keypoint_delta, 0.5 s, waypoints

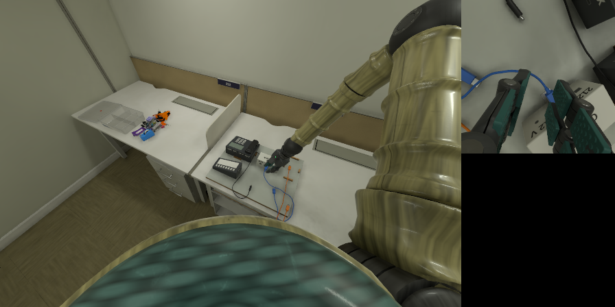R 236 766 523, -28 95 11, -19 -16 97, 31. Camera 899, 0 77 64, 100 0 0

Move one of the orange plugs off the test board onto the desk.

R531503484454483546511485541
